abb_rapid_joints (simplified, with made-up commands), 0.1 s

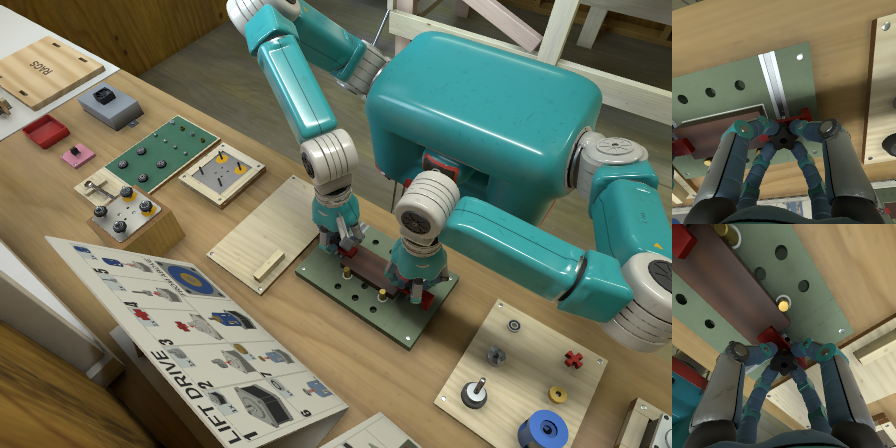R joints 146 41 -117 102 138 -65 148, 420 -68 65, -1 -1 -100, 10 -99 1, 24, tips 0 -19 123, 19 0 123, 0 18 122, -18 0 123. L joints 106 47 -65 106 -73 98 -154, 420 98 65, 0 0 -100, -52 85 -1, 24, tips 0 18 122, 16 0 122, 0 -20 123, -20 0 123. Torso joints 232. Base. Camera 768 258 735, -44 -42 -79, -61 79 -7
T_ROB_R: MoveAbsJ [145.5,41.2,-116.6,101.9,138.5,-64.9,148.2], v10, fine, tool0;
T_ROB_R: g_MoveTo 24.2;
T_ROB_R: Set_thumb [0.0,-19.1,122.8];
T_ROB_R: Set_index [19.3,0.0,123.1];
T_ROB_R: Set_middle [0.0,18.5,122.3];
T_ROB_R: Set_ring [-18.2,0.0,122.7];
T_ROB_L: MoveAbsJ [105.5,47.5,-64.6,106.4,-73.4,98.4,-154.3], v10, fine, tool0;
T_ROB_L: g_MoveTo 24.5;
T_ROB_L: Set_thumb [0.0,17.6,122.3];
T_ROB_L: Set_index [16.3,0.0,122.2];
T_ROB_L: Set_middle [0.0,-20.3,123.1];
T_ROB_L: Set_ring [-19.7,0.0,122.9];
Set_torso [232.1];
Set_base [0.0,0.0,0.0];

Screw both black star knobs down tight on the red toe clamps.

T_ROB_R: MoveAbsJ [145.3,41.3,-116.3,102.0,138.2,-65.0,147.4], v20, fine, tool0;
T_ROB_R: g_MoveTo 10.0;
T_ROB_R: Set_thumb [0.0,-16.1,121.8];
T_ROB_R: Set_index [14.8,-1.0,121.6];
T_ROB_R: Set_middle [0.5,16.5,121.8];
T_ROB_R: Set_ring [-15.2,-1.0,121.7];
T_ROB_L: MoveAbsJ [105.5,47.4,-64.6,106.4,-73.4,98.4,-154.3], v10, fine, tool0;
T_ROB_L: g_MoveTo 10.4;
T_ROB_L: Set_thumb [0.0,15.6,121.8];
T_ROB_L: Set_index [13.8,-0.5,121.2];
T_ROB_L: Set_middle [-0.5,-15.8,121.6];
T_ROB_L: Set_ring [-15.7,-0.5,121.4];
Set_base [-0.1,0.0,0.0];
